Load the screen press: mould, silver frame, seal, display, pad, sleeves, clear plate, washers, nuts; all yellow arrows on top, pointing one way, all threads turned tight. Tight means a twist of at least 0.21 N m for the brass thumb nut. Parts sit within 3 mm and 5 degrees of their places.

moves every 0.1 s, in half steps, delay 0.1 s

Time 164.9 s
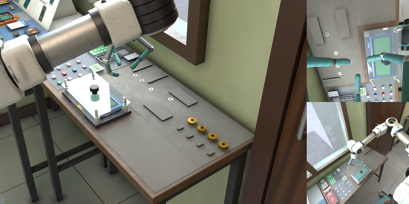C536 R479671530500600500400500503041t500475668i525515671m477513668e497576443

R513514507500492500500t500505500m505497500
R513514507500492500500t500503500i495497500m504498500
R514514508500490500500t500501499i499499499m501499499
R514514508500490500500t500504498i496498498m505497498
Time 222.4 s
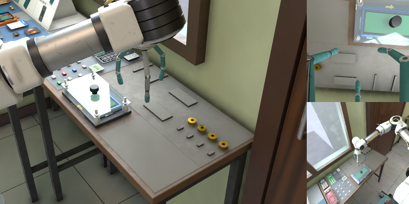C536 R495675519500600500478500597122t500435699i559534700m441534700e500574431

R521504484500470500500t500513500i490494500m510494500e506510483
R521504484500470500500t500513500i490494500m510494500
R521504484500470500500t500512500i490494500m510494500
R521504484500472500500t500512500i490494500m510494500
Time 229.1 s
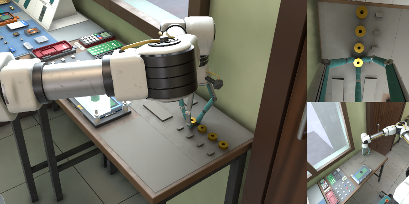C536 R531689495500600500402500482022t500484699i515510699m485510699e506591410

hold
hold
hold
R496490501
R490480504501496499500e499488499
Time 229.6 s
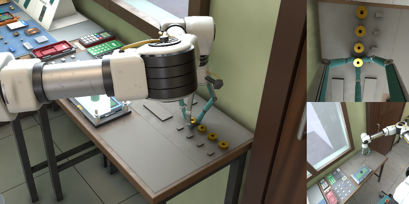C536 R531689495500600500402500482022t500484699i515509699m485509699e506591410

R469456511501482499500e497478500
R441438520500466500500e494466503
R401432537500440500500e493462510
R366440550500418500500
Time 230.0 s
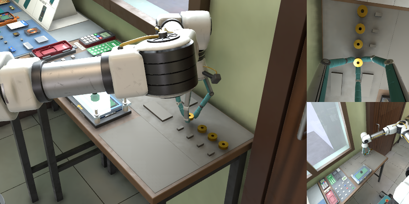C536 R526682497500600500404500471022t500484699i515509699m485509699e505586410

R339454560499402499500
R326464564499394499500
R321470564500392500500e492482571
R318472564499390501500e489484582
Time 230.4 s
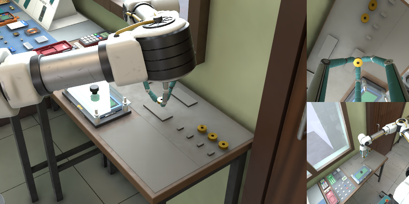C536 R501675507501600500432501426022t500484699i515509699m485509699e504582418

R318474564499390501500e483482593
R318474564499390501500e479484600
R319474566499390501500e473490609
R319476566499390501500e466494616
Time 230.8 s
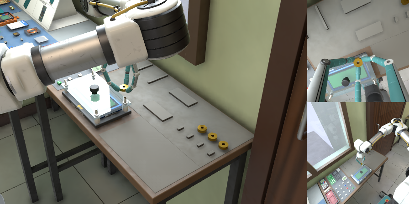C536 R472671517501600500487500401022t500484699i515509699m485509699e500579435

R321476564499390501500e458498622
R326482561501394501500e449502622
R349498553501408501500e452512608
R380516541501428501500e459516586
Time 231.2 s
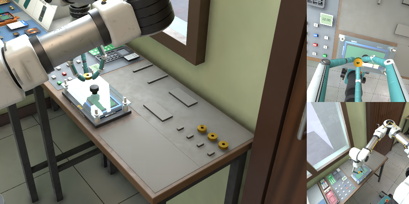C536 R444668527501600500546499411022t500484699i515509699m485509699e493578455

R422526527501454501500i489491496m512491495e473522558
R456526516501474501500
hold
hold
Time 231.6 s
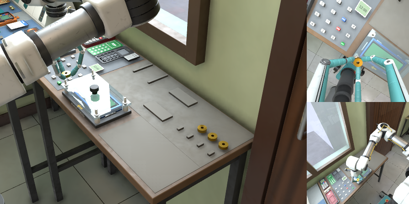C536 R432672532501600500568500426022t500484699i515509699m485509699e489581463

hold
R497500500
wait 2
R497504500
R497508500
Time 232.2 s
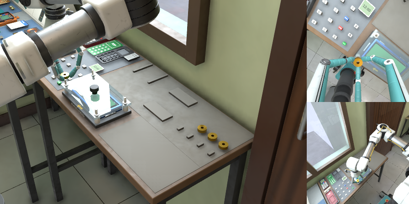C536 R431673532500600500568500427022t500484699i516509699m485509699e489581463

R497510500499500499500
R497510500
R499508501
R499508501
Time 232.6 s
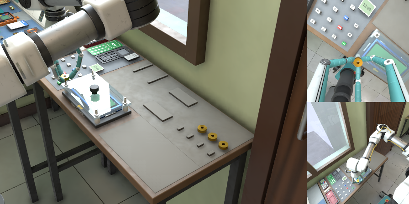C536 R431674532501600500568500427022t500484699i516509699m485509699e489582464

hold
hold
hold
hold
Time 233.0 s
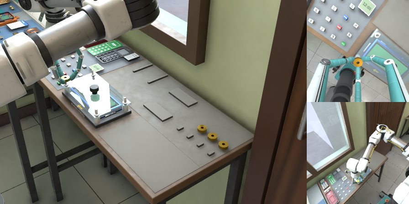C536 R432675532501600500568499427022t500484699i516509699m485509699e489583464

R497506500
R497510500t500510497i489491496m510490496
R497512500
R497510500500508500500
R497506500500550500500i490492496m511492496
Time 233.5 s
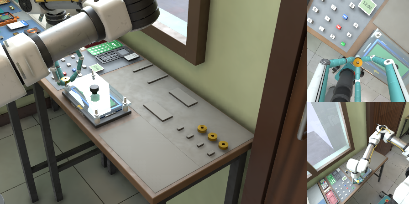C536 R432677532501600500568499426022t500483699i515509699m484508699e489584464

R499502501500598500500e497490500
R499502501500634500500t500510497
R499502501500652500500i490493496e493480501
R499502501500660500500
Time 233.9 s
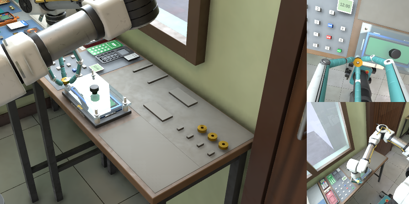C536 R431677532500600500514500401022t500483699i516508699m485509699e488582464

R499500501500664500500e493474499
R499500501500664500500
R500500500500664500500e490472501
R500502500500662500500
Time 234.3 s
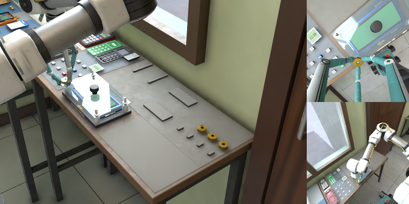C536 R431677532500600500431500428022t500483699i516508699m485509699e487578464

R500502500500662500500
R500500500500662500500e486470503
R499500499499662499500
R499500499500662500500e483466503
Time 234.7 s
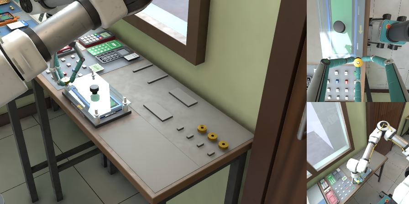C536 R432677532500600500400500508022t500484699i516508699m485509699e485573464

R499502499500662500500
R499502499500664500500i488494497m509490496e483464500
R496500499500664500500
R497500500500662500500e475460506
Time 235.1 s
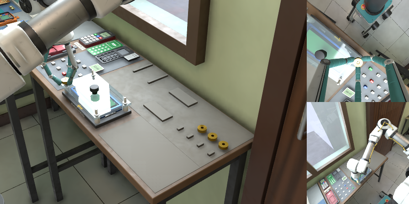C536 R432677532500600500444500583022t500484699i516509699m485509699e482567465

R497500500500662500500
R497500500500662500500e469456506
R497502500500662500500i489493496m510492496
R497502500500662500500e460452509
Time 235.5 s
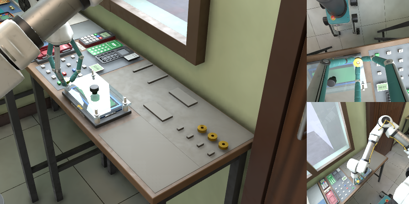C536 R432678532500600500530500595022t500483699i516509699m484508699e477560466

R497500500500662500500
R496500501500662500500e451448510
R496502501500664500500
R496502501501664499500
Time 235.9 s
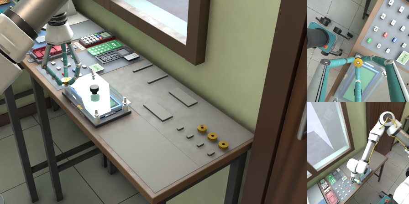C536 R432678532500600500593500537022t500483699i516508699m485509699e470552467

R496502501501646499500t500507498i491495497m508494497e441454514
R496500501500562500500t500502499i497498499m503498499
R499500501500466500500t500499500i501500500m499500500e514514500
R499500501500392500500t500499500i501501500m499500500
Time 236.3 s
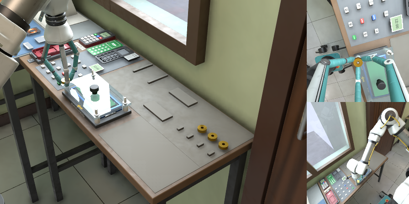C536 R431678532500600500600500490024t500483699i516509699m484509699e465548468

R499500501500356500500t500498500i502500500m499501500
R497498500500344500500t500498500i502501500m498501500e557558491
R497496500500340500500t500496500i503501500m497502500
R497496500499338499500t500497500i502501500e545552491
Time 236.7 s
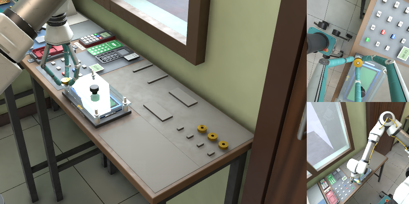C536 R432678532500600500575500566030t500479699i519510699m482510699e473556466

R499496501500338500500t500497500i501501500
R499496501500338500500e535546493
R499496501500338500500
R497498500500336500500i501501500m499501500
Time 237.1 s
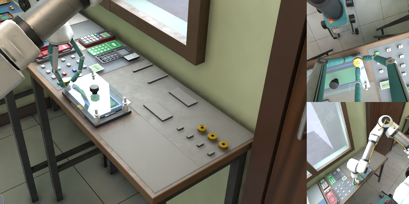C536 R432677532500600500496500600033t500476699i520511699m480511699e480563465

R497498500499338499500e524542499
R499500501499338499500
R497498503499338499500e518536499
R496500501500338500500
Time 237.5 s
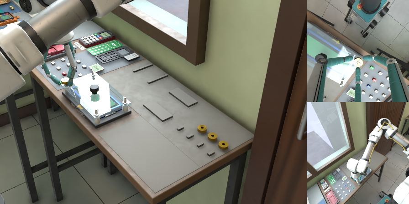C536 R432677532500600500419500559035t500476699i521512699m479512699e484570465

R497498500500338500500e518534496
R497498500500338500500
R497498500500336500500e514532497
R497500500500336500500
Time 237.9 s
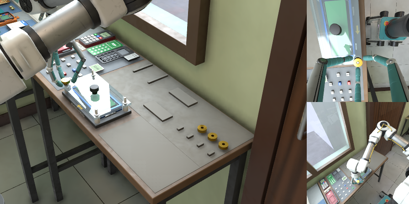C536 R432677532500600500403500474035t500476699i521512699m479512699e486576464

R499500501500336500500e510526499
R499498501500338500500
R497498500500338500500
R497498500500338500500e508528500
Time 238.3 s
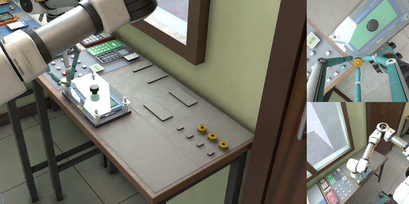C536 R432677532500600500460500408035t500476699i521512699m479512699e488580464

R497500500500338500500t500503500i498499500m502499500
R497498500500338500500t500505500i496498500m504498500e510524496
R497498500500346500500
R497498500500386500500t500505500i496498500m504498500e504514499
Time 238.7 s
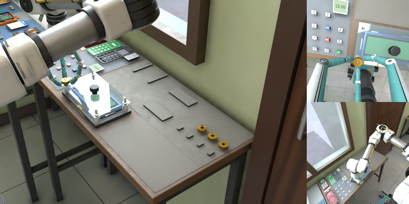C536 R432677532500600500546500411028t500480699i518510699m482511699e489584464

R497500500t500505500i496498500m504498500
Rt500501500i496498500m503497500
Rt500502500i499499500m501499500
Rt500506498i495495498m506497498
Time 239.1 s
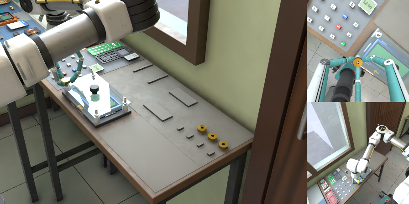C536 R432677532500600499569500428024t500481700i515510700m484509700e489585464

Rt500511497i490492496m511494496
R497500500500508500500t500511496i489492495m512493495
R497498500500548500500
R497498500501598499500i490492496e499484496
R499498501501634499500m510493496
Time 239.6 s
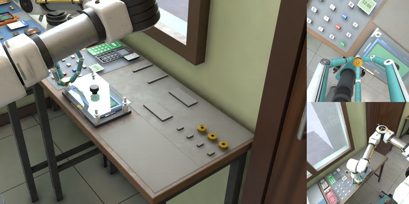C536 R432677532500600500559500419022t500483699i515509699m486510699e489584464

R499498501501652499500i489493496e493478501
R499498501500660500500
R500498500500662500500e494474497
R499498499500662500500m509491496
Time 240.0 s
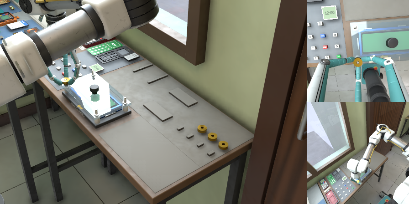C536 R432677532500600500481500402022t500483699i515509699m486510699e488581464

R499498499500662500500e489470500
R499498499500664500500
R497498500500664500500e490470501
R497498500500664500500
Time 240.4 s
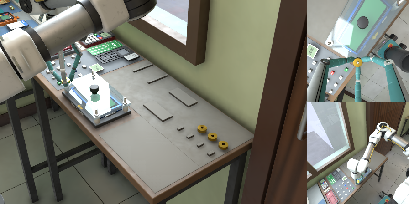C536 R432677532500600500411500454022t500483699i514509699m485509699e487576464

R497498500500662500500e487470501
R497498500500662500500
R496498499500662500500e482466504
R497498500500662500500
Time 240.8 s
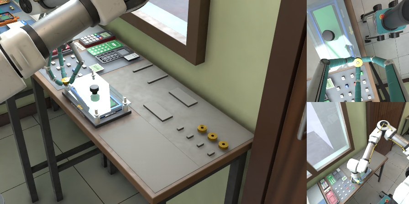C536 R432678532500600500408500540022t500483699i514509699m485509699e484571464

R497498500500662500500e479464504
R497498500500664500500e477460503
R497498500500664500500
R497498500500664500500e472458506
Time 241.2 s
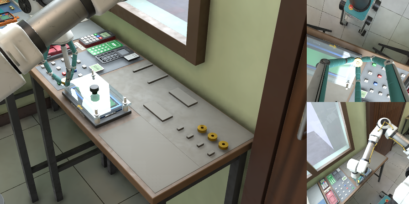C536 R432678532500600500474500597022t500483699i514509699m485509699e480565465

R497498500500662500500
R497498500500662500500e465456507
R497498500500662500500
R497498500500664500500e456450507
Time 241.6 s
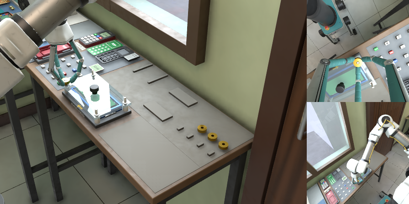C536 R432678532500600500559500581022t500483699i515510699m485509699e475558466

R497498500500662500500
R497498500500662500500e442444510
R497498500500646500500t500507498i492493497m507493497
R497498500500564500500t500502499i497498499m502498499
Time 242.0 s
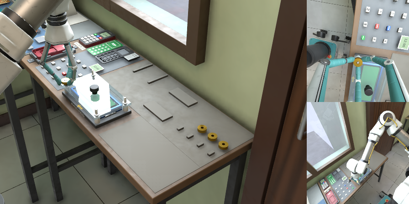C536 R432678532500600500600500504022t500483699i515509699m486509699e466549468

R497498500501468499500t500499500i500501500m499500500
R497498500500392500500t500499500i501501500m499500500e545540491
R499498501500356500500t500498500i502500500m498501500
R499498501500344500500t500497500i502499500e554556491
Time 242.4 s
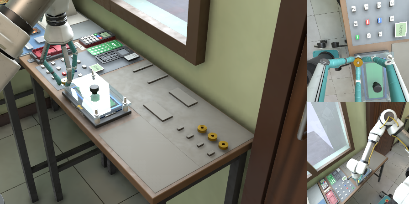C536 R431678532500600500599500517026t500481699i516512699m484510699e470553467

R499498501500340500500t500497500i503501500m497502500
R499498501500338500500i502501500e544552493
R497500500500338500500t500498500i502501500
R497498500500338500500m499500500e535548493
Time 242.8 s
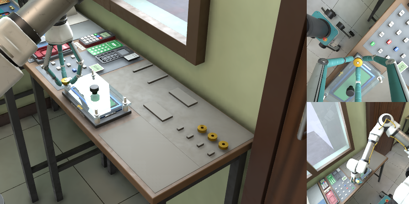C536 R432678532500600500549500587032t500478699i519512699m481512699e478561466

R499500499500338500500i501500500
R497498500500338500500t500499500m499500500e527544496
R499498501500338500500
R497498500500338500500e518536499
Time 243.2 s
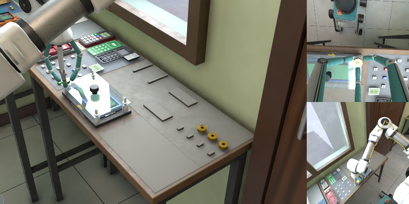C536 R432678532500600500463500593034t500477699i520512699m480512699e483568465

R497500500500338500500
R497500500500336500500e516532499
R497498500500336500500
R499498501501338499500
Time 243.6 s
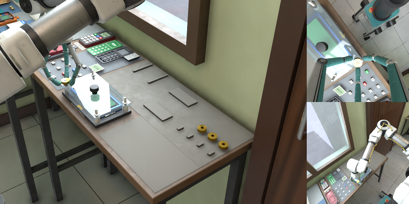C536 R431678532500600500404500529034t500476699i520512699m480512699e485574464

R499498501501338499500e514532497
R497500500500338500500
R497500500500338500500e511528497
R497498500500338500500
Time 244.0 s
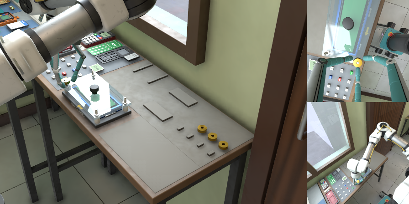C536 R432678532500600500418500443034t500476699i520512699m480512699e488579464

R496498501500336500500e506520500
R497500500500336500500
R499500501500338500500t500502500i498499500m501499500
R499498501500338500500t500504500i496497500m503498500e508524497
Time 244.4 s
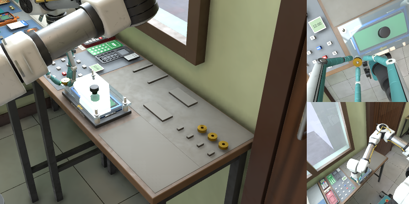C536 R431678532500600500493499400034t500476699i520512699m480512699e489583464

R499498501501346499500
R497498500500386500500t500504500i496498500m503498500
Rt500504500i496498500m503498500
Rt500504500i500499500m503498500
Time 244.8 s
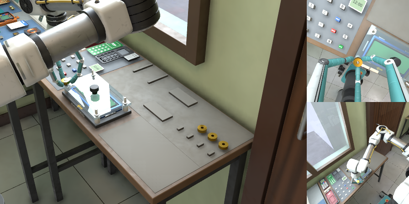C536 R432678532500600500564500423025t500481699i516510700m483510699e490585464

Rt500499500i501499500m503498501
Rt500501499i498498499m501500500
Rt500506498i491494497m506497498
R496498501500508500500t500509498i489493497m507496497
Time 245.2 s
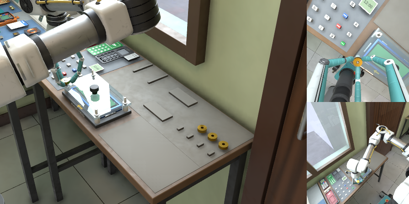C536 R432678532500600500569500428024t500481699i516510700m485509699e490586464

R496498501500550500500t500508498i490494497m507496497e499490499
R496498501501598499500
R497498500501634499500i490494496m507494497
R499498501500652500500i489494496e494480500
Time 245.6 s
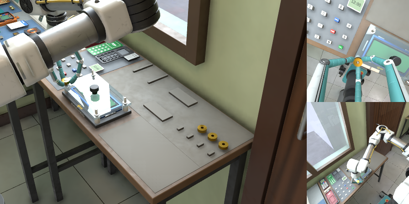C536 R431678532500600500534500406022t500482699i515509700m486509699e489584464

R499498501500658500500
R499498501500662500500e490472501
R497498503500662500500m507494497
R499498501500664500500t500506498i491494497m506494497
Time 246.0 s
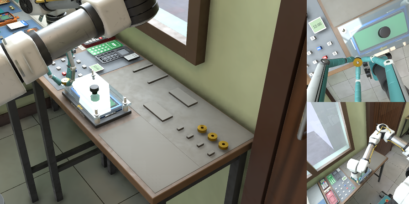C536 R431678532500600500450500413022t500482699i515510699m486509699e488580464

R499498501500664500500e490474501
R499498501500664500500
R499498501500662500500
R499498501500662500500t500507498i489493496m508493497e486470503
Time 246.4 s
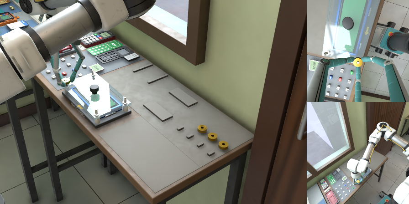C536 R431678532500600500401500486022t500482699i515510699m485509699e486576464

R499498501500662500500
R499498501499662499500
R500498500500664500500t500509498i488493496m509492497e484468501
R499498499500664500500e482464501
